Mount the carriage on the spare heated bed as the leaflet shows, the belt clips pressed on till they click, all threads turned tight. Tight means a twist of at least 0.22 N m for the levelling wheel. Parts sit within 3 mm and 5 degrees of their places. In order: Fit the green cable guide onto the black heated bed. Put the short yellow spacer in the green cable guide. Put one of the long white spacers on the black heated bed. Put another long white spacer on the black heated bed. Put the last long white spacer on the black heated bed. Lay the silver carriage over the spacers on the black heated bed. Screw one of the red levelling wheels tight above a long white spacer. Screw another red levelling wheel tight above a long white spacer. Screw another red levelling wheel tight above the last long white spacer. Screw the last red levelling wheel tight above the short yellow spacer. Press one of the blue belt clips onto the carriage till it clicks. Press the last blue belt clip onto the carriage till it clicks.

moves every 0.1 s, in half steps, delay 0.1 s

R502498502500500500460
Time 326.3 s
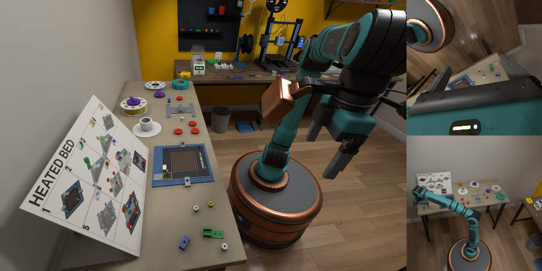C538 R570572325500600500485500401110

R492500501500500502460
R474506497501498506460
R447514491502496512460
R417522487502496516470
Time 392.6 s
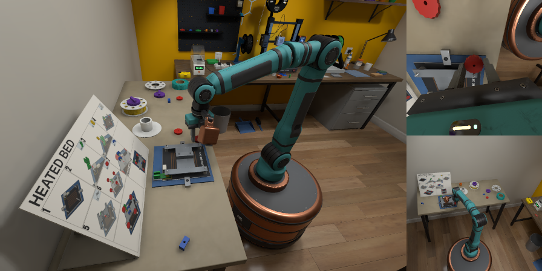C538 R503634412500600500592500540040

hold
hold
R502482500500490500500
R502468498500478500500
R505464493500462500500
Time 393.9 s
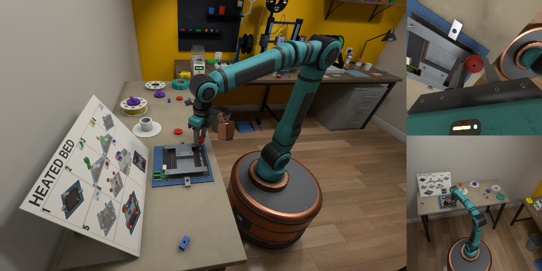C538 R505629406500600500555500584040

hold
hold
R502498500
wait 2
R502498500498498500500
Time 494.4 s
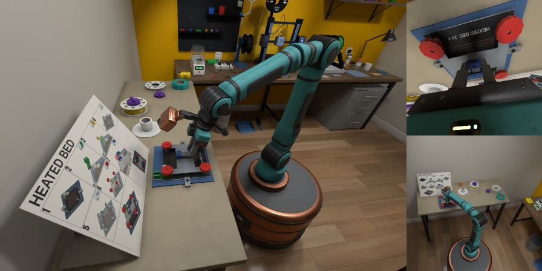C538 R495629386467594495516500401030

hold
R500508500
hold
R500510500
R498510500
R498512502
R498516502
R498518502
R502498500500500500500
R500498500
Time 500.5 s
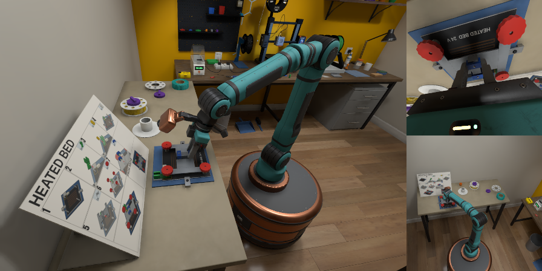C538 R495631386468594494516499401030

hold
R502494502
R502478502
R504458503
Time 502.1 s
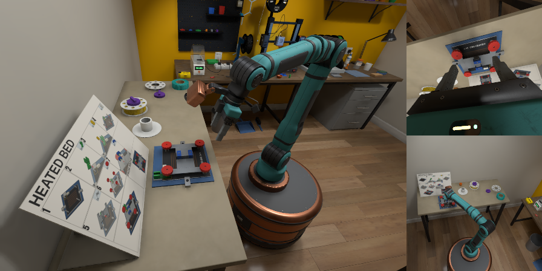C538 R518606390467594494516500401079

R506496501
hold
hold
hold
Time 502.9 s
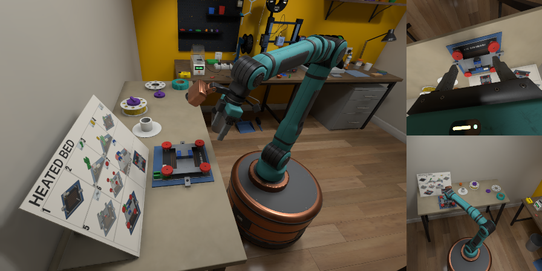C538 R519605390468595495516500401079

done
